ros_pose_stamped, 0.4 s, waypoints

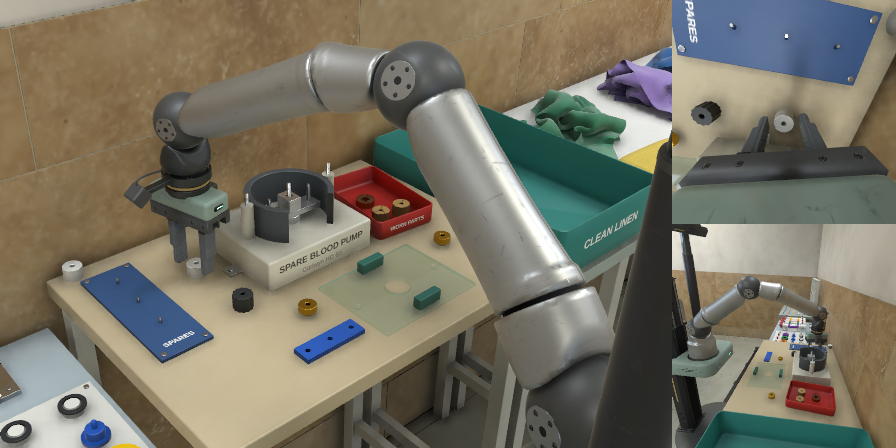R 665 53 28, 0 0 -100, 97 25 0, 44. Camera -239 576 710, 64 -57 -52, -66 -75 1
pose: {position: {x: 0.6647, y: 0.0533, z: 0.0278}, orientation: {x: -0.613, y: -0.790, z: -0.001, w: 0.002}}
gripper: {position: 0.0438}

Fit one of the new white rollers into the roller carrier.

pose: {position: {x: 0.6647, y: 0.0535, z: 0.0164}, orientation: {x: -0.613, y: -0.790, z: -0.002, w: 0.001}}
